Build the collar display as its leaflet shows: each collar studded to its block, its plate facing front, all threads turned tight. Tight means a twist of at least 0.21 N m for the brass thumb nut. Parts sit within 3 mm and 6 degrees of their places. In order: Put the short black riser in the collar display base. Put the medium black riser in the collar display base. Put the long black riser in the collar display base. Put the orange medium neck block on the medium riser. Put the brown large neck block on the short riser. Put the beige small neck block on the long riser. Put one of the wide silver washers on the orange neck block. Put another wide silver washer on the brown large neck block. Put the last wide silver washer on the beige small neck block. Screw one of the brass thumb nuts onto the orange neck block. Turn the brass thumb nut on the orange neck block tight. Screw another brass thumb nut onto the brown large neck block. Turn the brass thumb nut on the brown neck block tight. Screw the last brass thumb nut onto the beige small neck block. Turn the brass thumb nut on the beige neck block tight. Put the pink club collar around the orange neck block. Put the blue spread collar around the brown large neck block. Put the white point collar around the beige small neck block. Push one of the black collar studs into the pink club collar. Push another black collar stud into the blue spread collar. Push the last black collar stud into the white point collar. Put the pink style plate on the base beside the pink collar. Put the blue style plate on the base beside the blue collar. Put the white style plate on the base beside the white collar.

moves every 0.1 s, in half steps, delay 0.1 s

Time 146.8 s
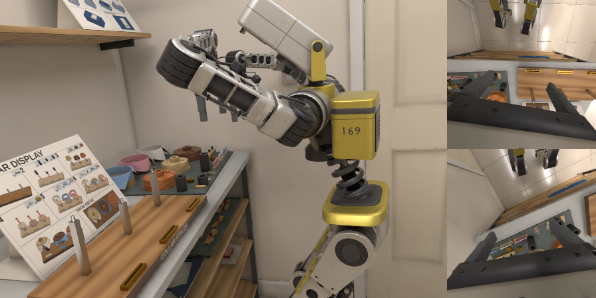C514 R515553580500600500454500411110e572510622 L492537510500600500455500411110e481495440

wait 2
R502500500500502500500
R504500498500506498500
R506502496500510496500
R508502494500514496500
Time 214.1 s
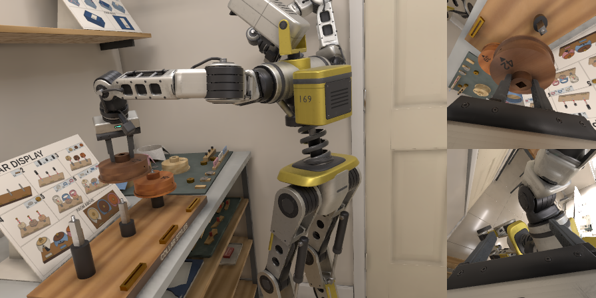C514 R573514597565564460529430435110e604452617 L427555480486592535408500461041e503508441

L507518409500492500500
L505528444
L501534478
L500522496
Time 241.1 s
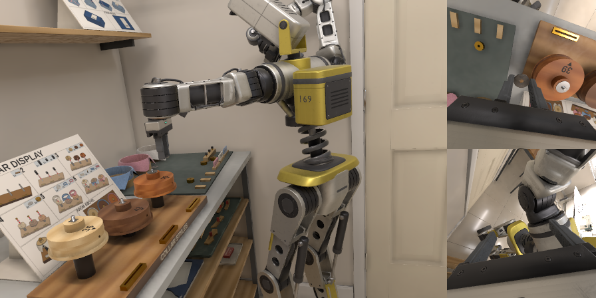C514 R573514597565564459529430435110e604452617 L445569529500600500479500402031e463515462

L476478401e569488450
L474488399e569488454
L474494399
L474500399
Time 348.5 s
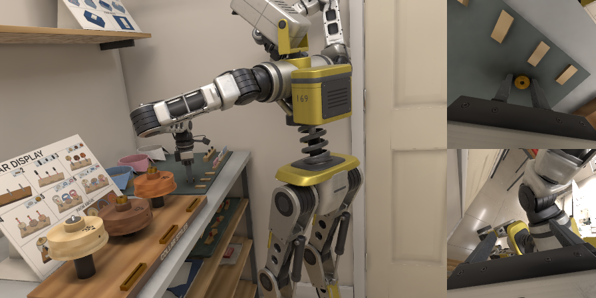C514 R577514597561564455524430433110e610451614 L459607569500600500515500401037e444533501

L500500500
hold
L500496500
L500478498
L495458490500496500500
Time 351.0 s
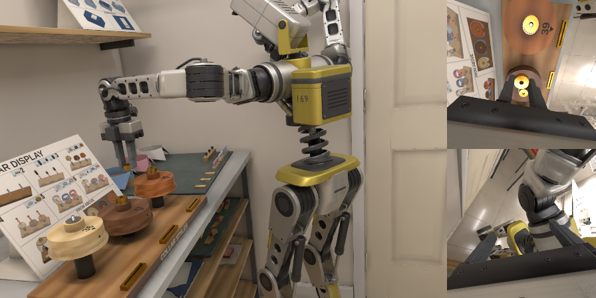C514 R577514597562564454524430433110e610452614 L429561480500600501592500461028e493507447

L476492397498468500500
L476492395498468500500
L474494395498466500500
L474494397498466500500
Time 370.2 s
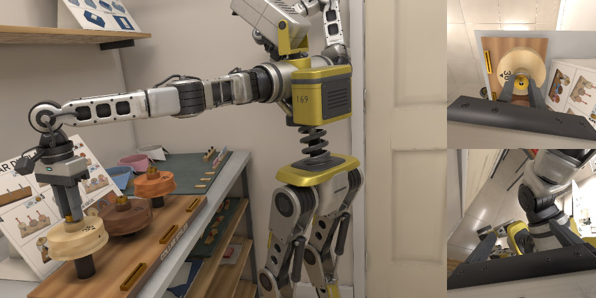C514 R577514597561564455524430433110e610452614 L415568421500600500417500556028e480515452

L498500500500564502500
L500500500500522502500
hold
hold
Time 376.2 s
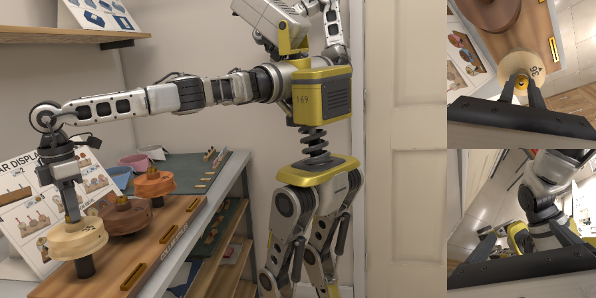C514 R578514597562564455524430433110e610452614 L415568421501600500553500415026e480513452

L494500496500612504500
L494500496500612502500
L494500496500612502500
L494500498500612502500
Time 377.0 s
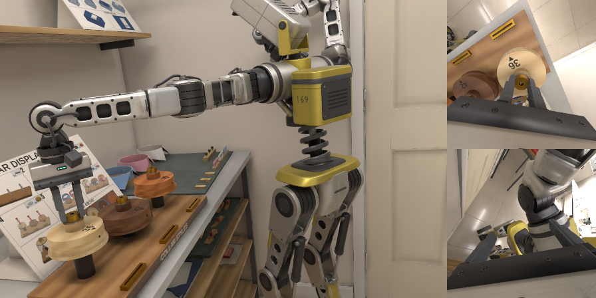C514 R577514597561564455524430433110e610452614 L415568421500600500410500456026e480515452

L496500500500612502500
L496500500500612502500
L498500500502610502500e498498500
L498500500502610502500
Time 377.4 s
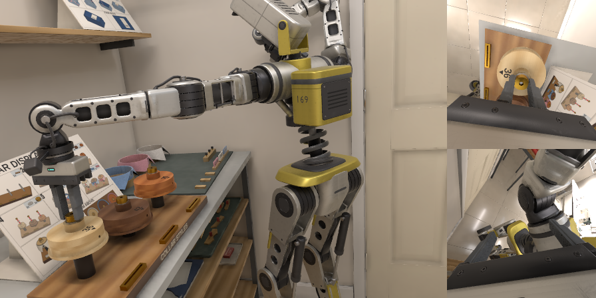C514 R577514597561564455524430433110e610452614 L415568420500600500407500538026e480515452

L498500500500602502500
L500500500500564502500
hold
L500500500500504500500
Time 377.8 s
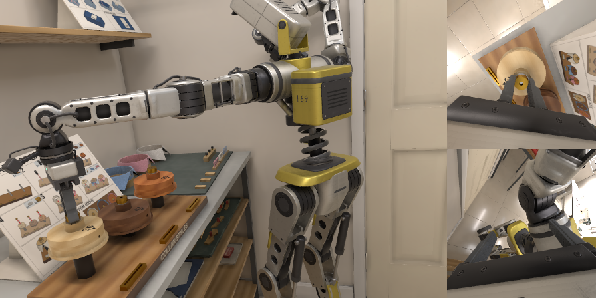C514 R577514597561564455524430433110e610452614 L415568421500600500445500583026e480515452

hold
hold
L500500500500500500512
hold
L500500500500492500500
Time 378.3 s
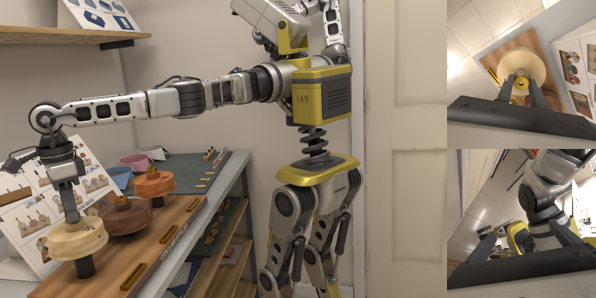C514 R577514597562564455524430433110e610452614 L415568421500600500445500584038e480515452

L500500500500456500500
L500500500500418500500
L500500500500400500500
L500500500500398500500
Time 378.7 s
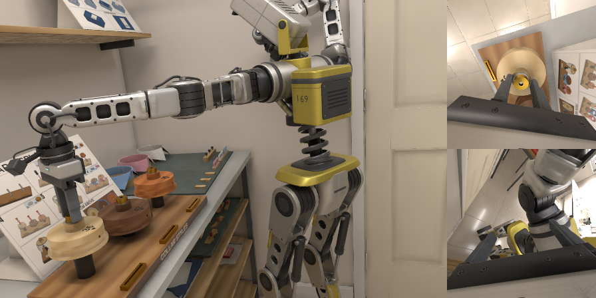C514 R577514597561564455524430433110e610452614 L414568421500600500421500562038e480515452

L500500500500398500500
L500500500500396500500e498492500
L500500500500396500500
L502500500500398500500
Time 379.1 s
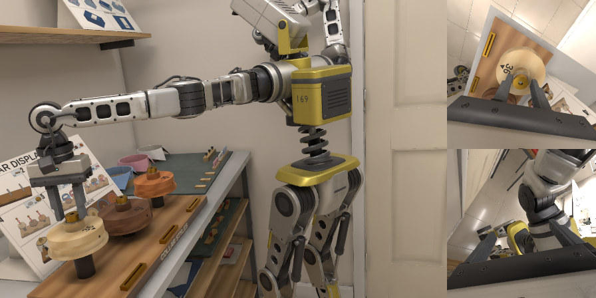C514 R577514597562564455524430433110e610452614 L414568421500600500401500488038e480515452

L500500500502398500500
L500500500502398500500
L498500500500398500500
L500500500500396500500
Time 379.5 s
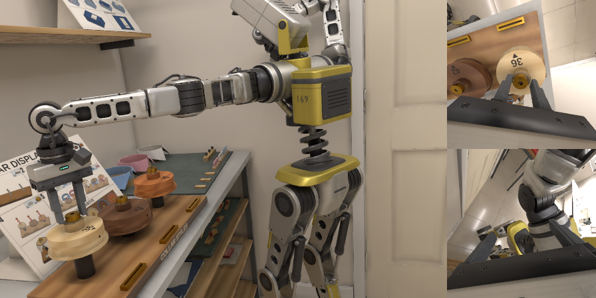C514 R577514597561564455524430433110e610452614 L415568421500600501438500422038e480515452

L500500500500396500500
L500500500500398500500
L500500500500398500500
L500500500502396500500e500490502
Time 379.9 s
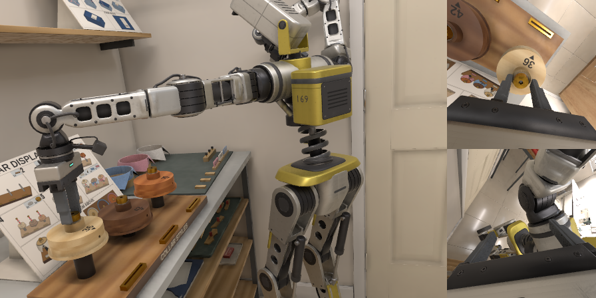C514 R577514597561564455524430433110e610452614 L414568421499600500511500401038e480514452

L500500500502396500500
L500500500500398498500
L500500500500398500500
L500500500500398500500
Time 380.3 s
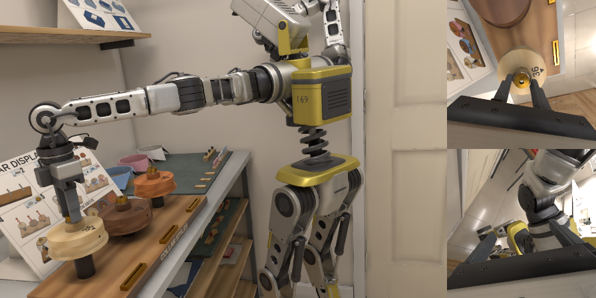C514 R577514597562564455524430433110e610452614 L414568421500600500578500437038e479513452

L502500500500398500500
L500500500500398500500
L500500500500396500500
L500500500502396500500
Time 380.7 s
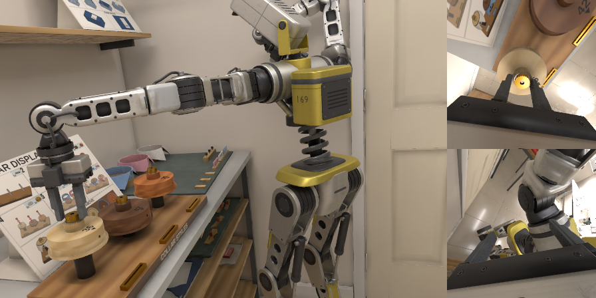C514 R577514597561564455524430433110e610452614 L415568420500600500599500510038e480513452

L500500500502398500500
L500500500500398500500
L500500500500396500500
L500500500500396500500
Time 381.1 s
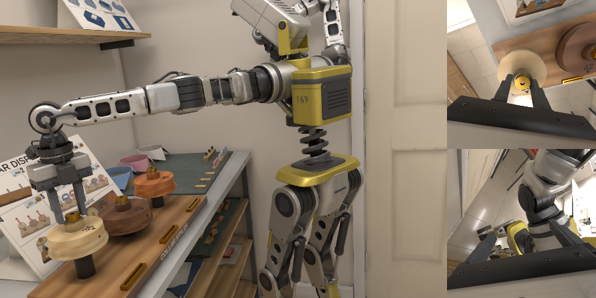C514 R577514597561564455524430433110e610452614 L414568421500600500563500577038e479513452

L500500500500398500500
L500500500500406500500
L500500500500440500500
hold
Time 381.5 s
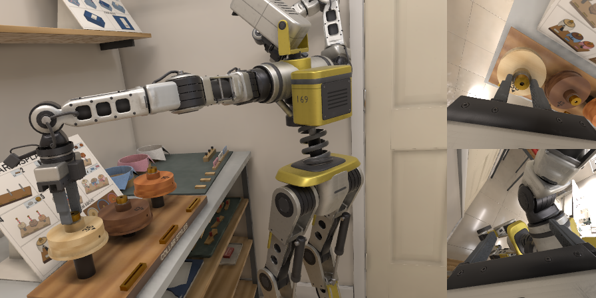C514 R577514597561564455524430433110e610452614 L415568421499600500492500600038e480512452

hold
L500500500500500500462
hold
hold
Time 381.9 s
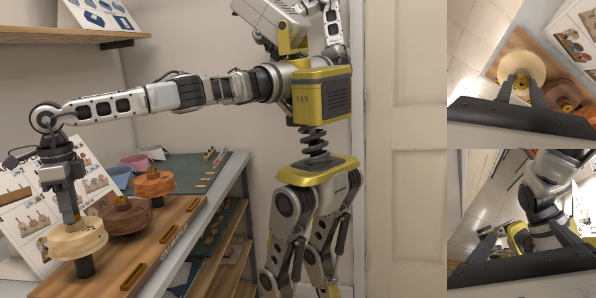C514 R577514597561564455524430433110e610452614 L414568421499600500483499599028e480512452

hold
L500500498500508500500
L500500498500546500500
L500500498500586500500e498496502
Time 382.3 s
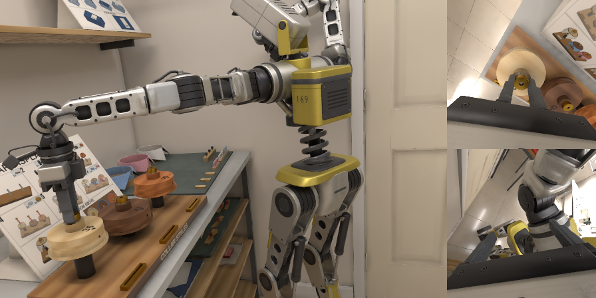C514 R577514597561564455524430433110e610452614 L414568421499600501490499599028e480512452

L500500498498604500500
L500500498498608500500
L500500496500608500500
L500500496500610502500
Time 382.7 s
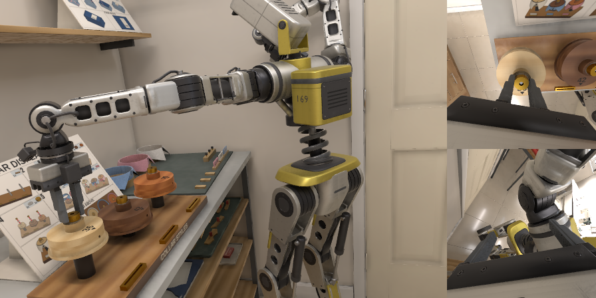C514 R577514597561564455524430433110e610452614 L415568421500600501562499579028e479512452

L500500496498610502500
L500500496498608502500
L498500494498608502500
L498500494498608502500
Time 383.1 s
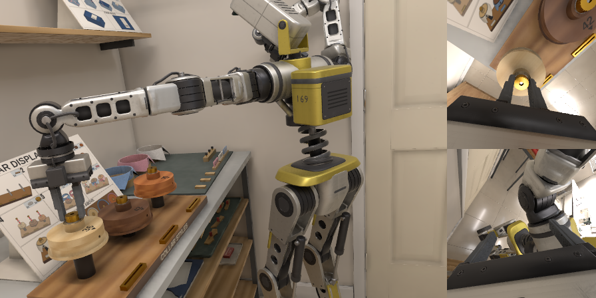C514 R577514597561564455524430433110e610452614 L415568421500600501600500508028e480513452

L498500494498608502500
L498500494500610502500
L496500494500610502500
L496500494498608504500
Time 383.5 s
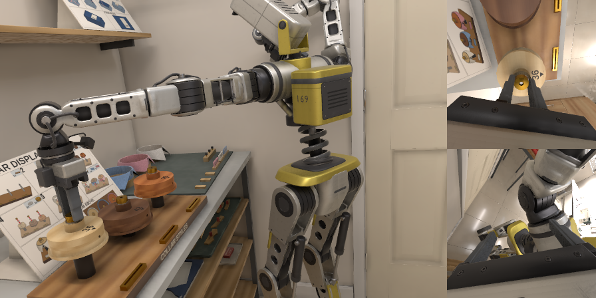C514 R577514597561564455524430433110e610452614 L415568421501600501574500433028e479514452

L496500496500608504500
L496500496500608502500
L496500496500608502500
L494500496500610502500e498494502
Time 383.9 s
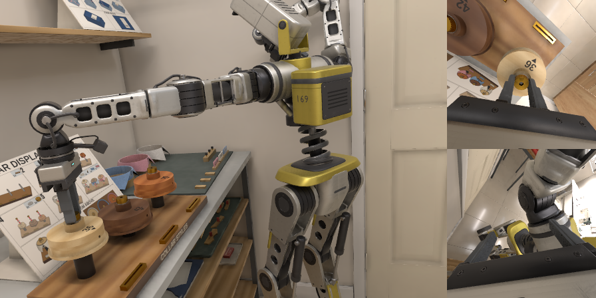C514 R577514597561564455524430433110e610452614 L415568421501600500503500400028e480515452

Re500500500 L498500498500610502500
L502500496500608502500
L502500496498610502500
L500500496498612500500
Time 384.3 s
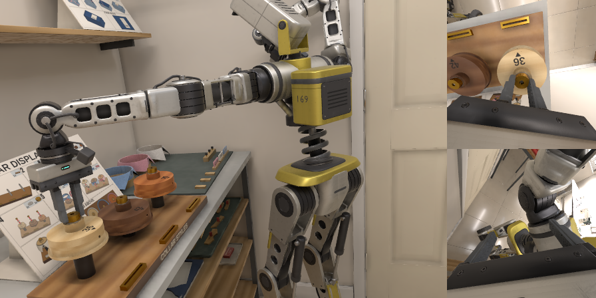C514 R577514597562564455524430433110e610452614 L415568421500600501430501429028e479515452

L498500496498612500500
L498500498498612502500
L498500498500612502500
L498500500500610500500
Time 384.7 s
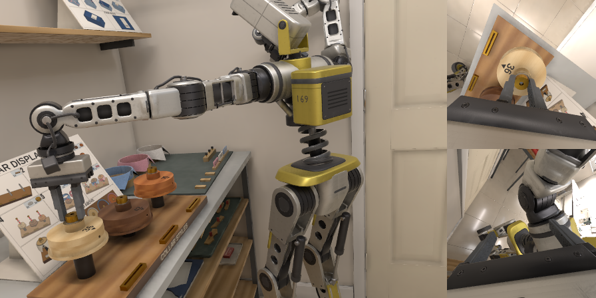C514 R577514597561564455524430433110e610452614 L415568420500600500400500503028e480515452

L498500502500610500500
L498500500500604502500e500494500
L498500500500566502500
hold
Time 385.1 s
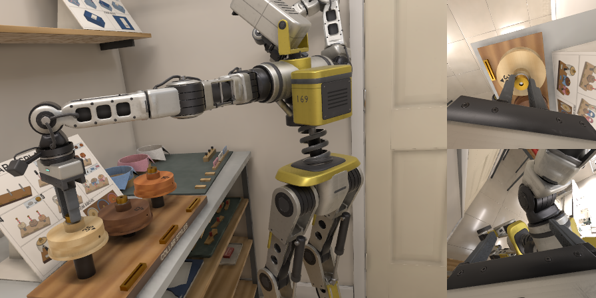C514 R577514597561564455524430433110e610452614 L414568420500600500429499571028e479515452

L500500500500506500500
hold
hold
L500500500500502500515
hold
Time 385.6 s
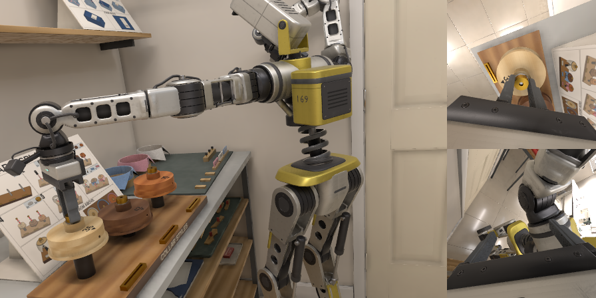C514 R577514597561564455524430433110e610452614 L414568420500600500432499573027e480515452

hold
L500500500500502500500
L500498500
L500480502
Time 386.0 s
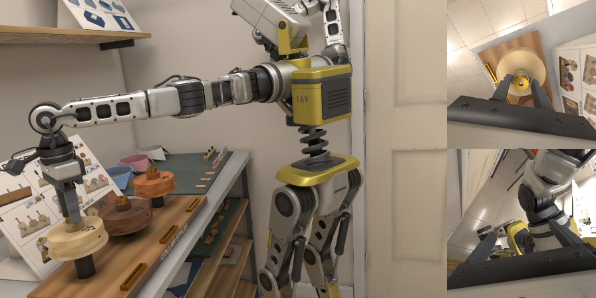C514 R577514597561564455524430433110e610452614 L414568421500600500433499574042e480515452

L500460508500498500500
L498460534500486500500
L494474564502474500500
L493490583504466498500
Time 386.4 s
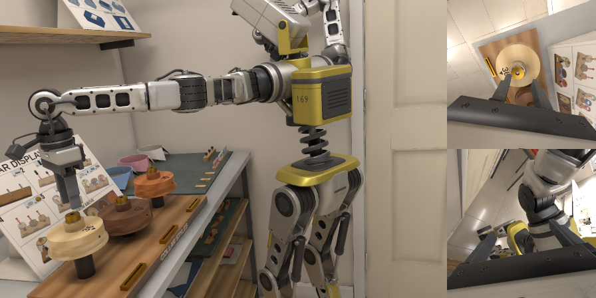C514 R577514597562564455524430433110e610452614 L414561426499600500428499569042e481512451

L491500589504464498484
L491504591504464500500
L491504591504464500500
L491504591504464500500
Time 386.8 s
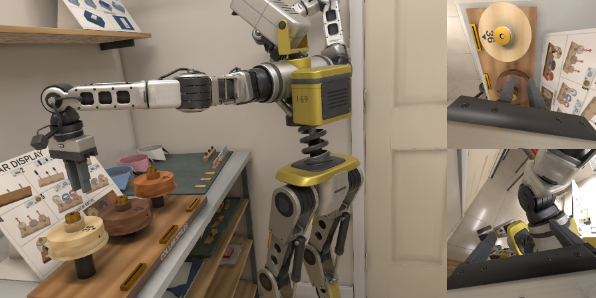C514 R577514597562564455524430433110e610452614 L412561445500600503412498547026e484512450

L491504591504464500500
L491504589504464498500
L491504589504464498500
L491504589504462500500
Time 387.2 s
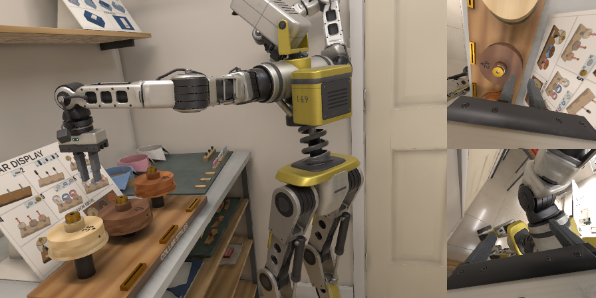C514 R577514597562564455524430433110e610452614 L411562465499600505402498522026e483512451

L491504591504462500500
L491504591504464500500
L489504591504464500500
L489504589504464500500
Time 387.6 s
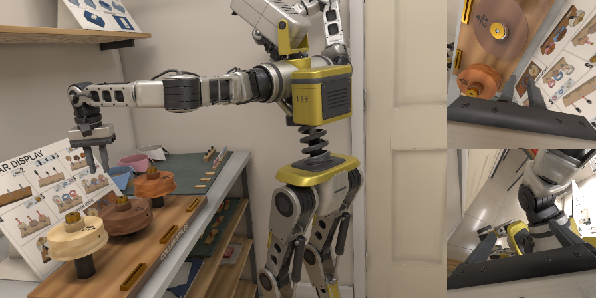C514 R577514597562564455524430433110e610452614 L409563485498600507400498494026e478512453

L491504589504464498500
L491504589504464498500
L491504589504464500500
L491504589504464502500
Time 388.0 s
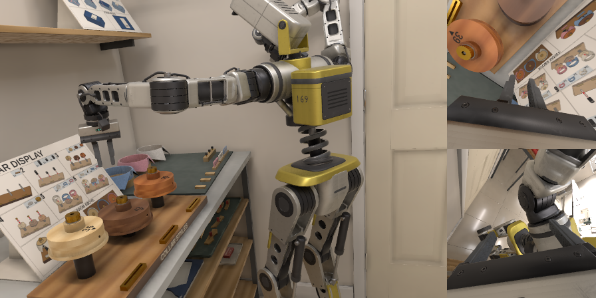C514 R577514597562564455524430433110e610452614 L407564505497600508406500467026e469512459

L489504589504464502500
L489504589502464500500
L489504589502464500500
L491504589502464502500
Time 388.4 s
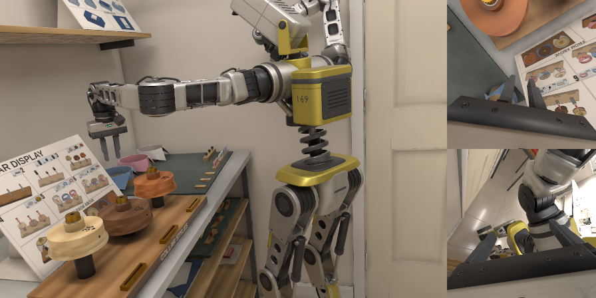C514 R577514597561564455524430433110e610452614 L405565525494599509418500443026e460515467

L491506589502464504500
L489508589504464504500
L489510589504464502500
L489512587502462502500
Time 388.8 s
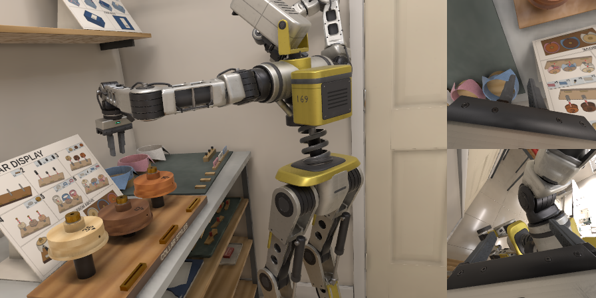C514 R577514597561564455524430433110e610452614 L403566544489599509437500423026e451518479

L489516587500464504500e466514572
L491518589500464504500e472508574
L491518589502464504500
L491520587502464504500
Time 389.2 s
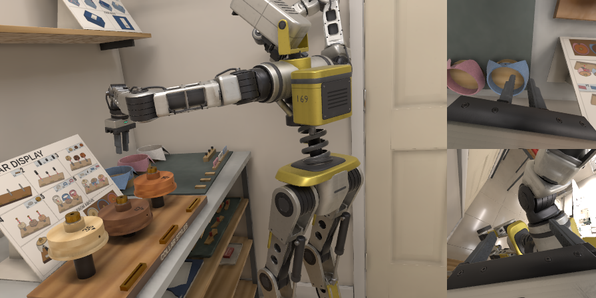C514 R577514597561565455524430433110e610452614 L401570564485599505461499408026e444521496

L491520587500464504500
L489520587500464504500
L489520589502464504500
L491520587502464504500
